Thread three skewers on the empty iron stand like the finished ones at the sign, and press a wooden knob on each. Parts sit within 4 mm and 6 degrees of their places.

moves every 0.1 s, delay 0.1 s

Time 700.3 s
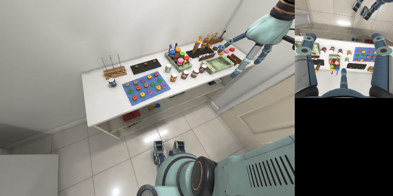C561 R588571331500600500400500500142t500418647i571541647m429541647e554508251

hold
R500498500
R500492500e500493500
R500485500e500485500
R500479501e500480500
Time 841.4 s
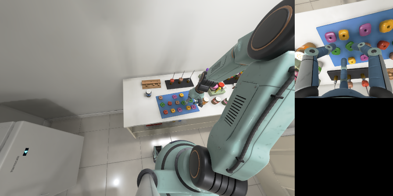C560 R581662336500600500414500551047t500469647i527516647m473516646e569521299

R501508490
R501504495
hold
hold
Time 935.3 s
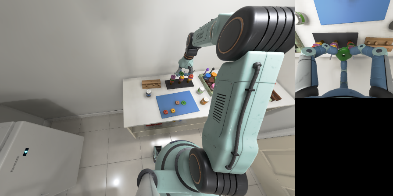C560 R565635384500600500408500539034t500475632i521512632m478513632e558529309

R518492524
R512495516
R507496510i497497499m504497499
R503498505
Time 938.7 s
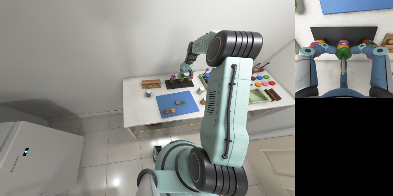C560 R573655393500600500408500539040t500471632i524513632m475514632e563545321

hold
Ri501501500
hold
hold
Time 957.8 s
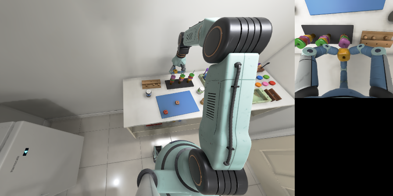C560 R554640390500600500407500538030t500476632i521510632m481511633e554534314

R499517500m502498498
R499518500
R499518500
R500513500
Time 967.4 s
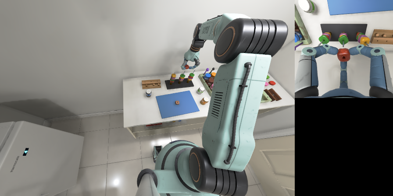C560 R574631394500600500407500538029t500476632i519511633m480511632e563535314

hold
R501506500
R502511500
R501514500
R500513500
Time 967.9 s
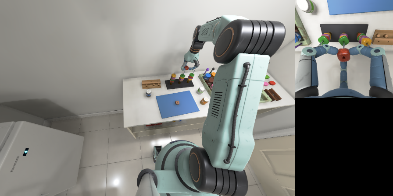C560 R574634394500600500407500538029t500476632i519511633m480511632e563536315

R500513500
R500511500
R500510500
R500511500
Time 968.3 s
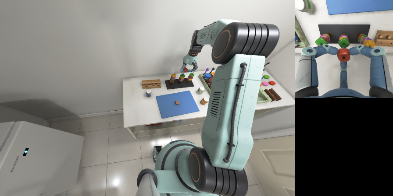C560 R574640394500600500407500538029t500476632i519511633m480511632e563538316

R500514499
R500517499
R499519499i495497497m505499499
R499518499
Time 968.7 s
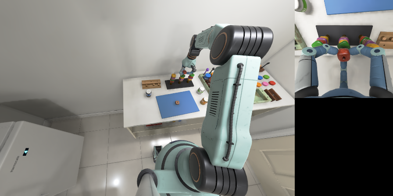C560 R574646393500600500407500538029t500476632i519511633m480511632e563540318

R500513499
R500508499
hold
R500501500
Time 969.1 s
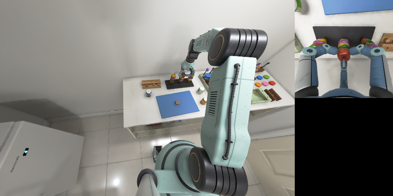C560 R574651393500600500407500538029t500476632i519511632m481511633e563543319

hold
hold
Rt500501500i497498499m502499499
Rt500500501i499500500m501500500
Rt500498500i502501500m498501500
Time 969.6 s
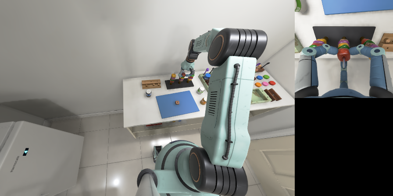C560 R574651393500600500407500538030t500476632i519511633m481511633e564543319

Rt500496500i504502500m496502500
Rt500492500i507504499m493504499
Rt500494500
Rt500498500
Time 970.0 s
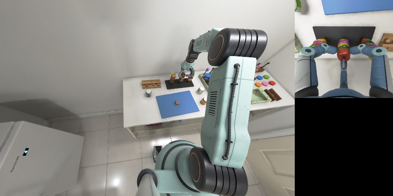C560 R574651393500600500407500538038t500471633i523513633m477513633e564543319

Rm499501500
hold
hold
R500495500
R500486500
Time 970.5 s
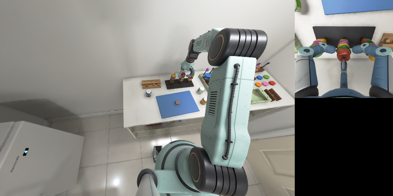C560 R574651393500600500407500538045t500469633i527515632m474515632e564543319

R499475497
R498467493
R496471483
R492484468
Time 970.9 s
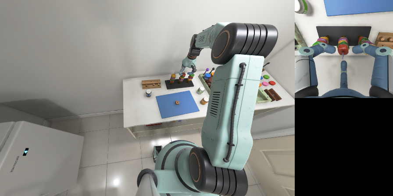C560 R573642392500600500407500538045t500469633i527515632m474515632e563537316

R489503458
R489520456
R490531458
R490534459
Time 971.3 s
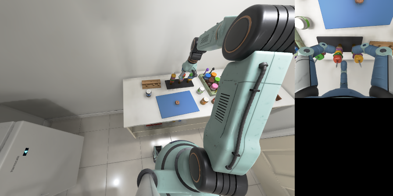C560 R569642376500600500407500538045t500469633i527515632m474515632e561526307

R489534459
R489534459
R490532461
R491530463
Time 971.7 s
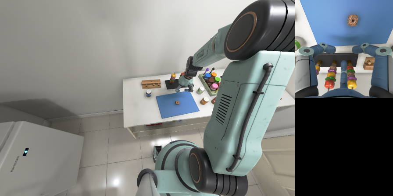C560 R565656358500600500407500538045t500469633i527515632m474515632e559525305

R492525469
R494520475499501500500
R496514483
R497508490500500500500
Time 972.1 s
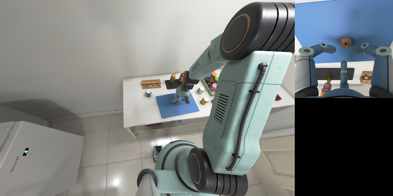C560 R561667344500600500408500538045t500469633i527515632m474515632e558526306

R499504495
hold
R500500500
hold
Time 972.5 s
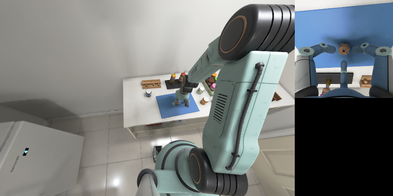C560 R561670341500600500408500539045t500469633i527515632m474515632e558527307

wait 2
R500505501
R500510501
R500514501
R500516501
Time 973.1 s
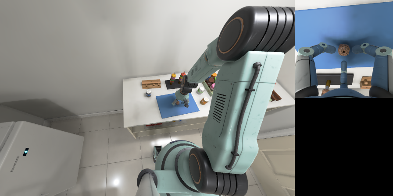C560 R561672341500600500408500539045t500469633i527515632m474515632e558528309

R500512500
R500506500
R500502499
R500501500500499500500
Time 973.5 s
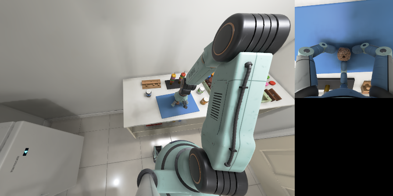C560 R561677342500600500408500538045t500469633i527515632m474515632e558532312

hold
hold
hold
Rt500503499i496498500m504498500
hold
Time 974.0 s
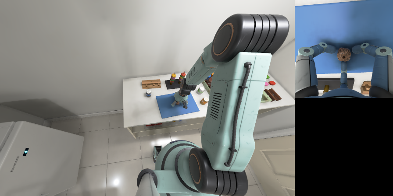C560 R561677342500600500407500538045t500469633i527515632m474515632e558532312

Rt500506500m504498500
Rt500505500i496498500m504497500
Rt500504500i496498500m504497500
Rt500503500i496498500m504498500
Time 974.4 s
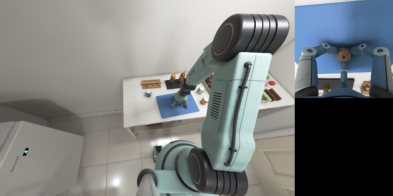C560 R561677342500600500407500538034t500476632i522513632m479512632e558532312

Rt500499500i500500501m504498500
Ri499499499m502499499
Rt500501498i496497497m504498497
Rm502499498
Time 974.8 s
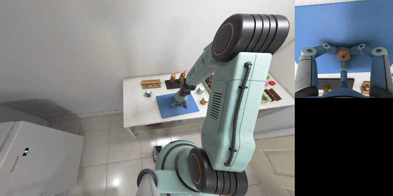C560 R561677342500600500407500538031t500475633i521512633m481511633e558532312

R500498500t500503499i497498499
R500493500m501499500
R501487502
R504481506i497498499
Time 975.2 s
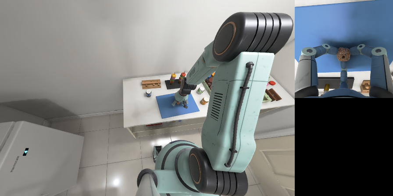C560 R561675342500600500407500538030t500476632i520512632m481511632e558531311

R509476515m502498499
R515474525
R520472533
R522472537i497497498
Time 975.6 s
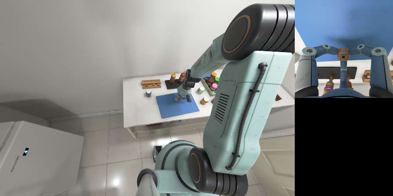C560 R566665350500600500407500538030t500476632i520512632m481510632e560527307

R523472539
R523473539t500503499m503498499
R523473539500501499500
R523473539
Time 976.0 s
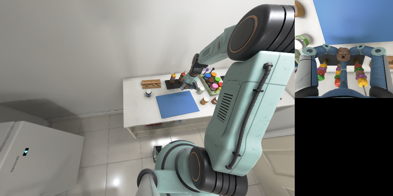C560 R575653366500600500407500538029t500476632i520511632m481510632e564527306

R523473538m503498498
R523472538501500500500
R522474537i496497498
R521476535
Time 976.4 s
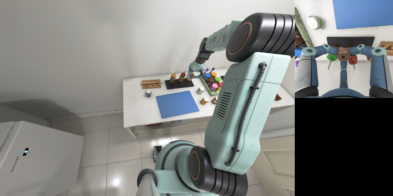C560 R585640383500600500408500538029t500476632i520511632m482510632e567531310

R517480529
R513484523
R510489516
R506494509
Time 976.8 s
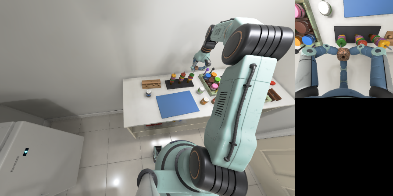C560 R592632394500600500408500538029t500476632i520511632m482510632e571539315

R503497505
hold
hold
hold
hold
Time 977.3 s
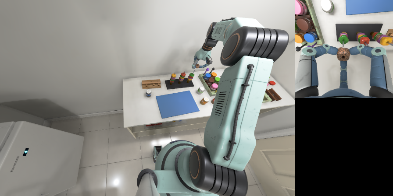C560 R593631396500600500408500538029t500476632i520511632m482510632e572541316

Rt500504498i497496498m502498499
hold
hold
R500505500
R501511500
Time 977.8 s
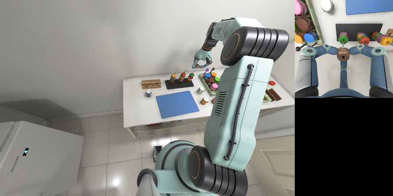C560 R593632396500600500408500538029t500476632i520511632m482510632e572541316

R501514500
R501514500
R500512500
R500511500
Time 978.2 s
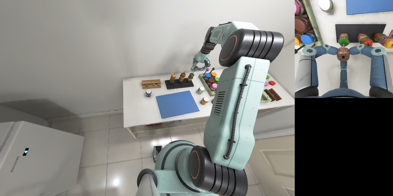C560 R594637396500600500408500538029t500476632i520511632m482510632e572543318

R500510500
R500511500
R499514500
R499517500
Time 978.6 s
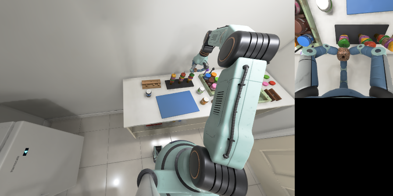C560 R594642396500600500408500538029t500476632i520511632m482510632e573544319

R499518499
R499518499t500503498m501498499
R499514499
R499508500
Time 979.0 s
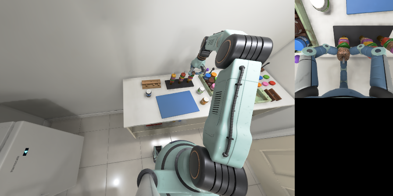C560 R593650396500600500408500538029t500476632i520511632m482510632e573548321

hold
R500501500
hold
hold
Rt500503499i497497499
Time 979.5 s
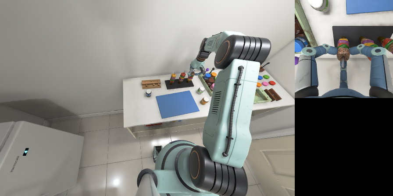C560 R593651396500600500408500538029t500476632i520511632m481510632e573548321

Rt500501500i499499500m500499500
Rt500499500i501501500m499501500
Rt500497500i503502500m497502500
Rt500495500i505503500m495503500
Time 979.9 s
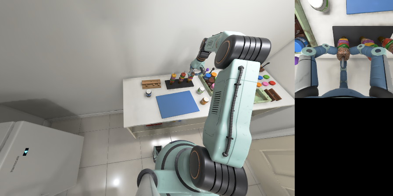C560 R593651396500600500408500538031t500475632i521512633m480510632e573548321

Rt500493500i506503500m493504500
Rt500496500m495504500
Rt500499500
Ri501501500
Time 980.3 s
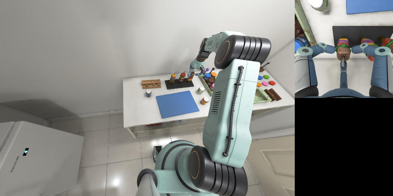C560 R593651396500600500408500538045t500469632i526515633m474514632e573548321

hold
R500498500
R500493500
R499486500
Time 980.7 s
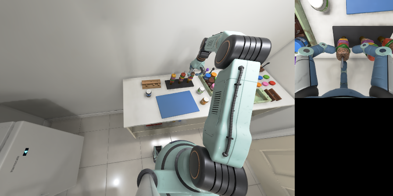C560 R593651396500600500408500538045t500469632i527515633m474515632e573548321

R496478499
R492472498
R488470498
R487470498
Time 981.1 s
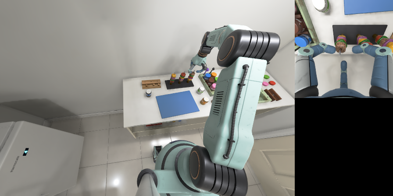C560 R591641396500600501408500538045t500469632i527515633m474515632e571543318

R489475498
R491481498
R494488499
R497493500
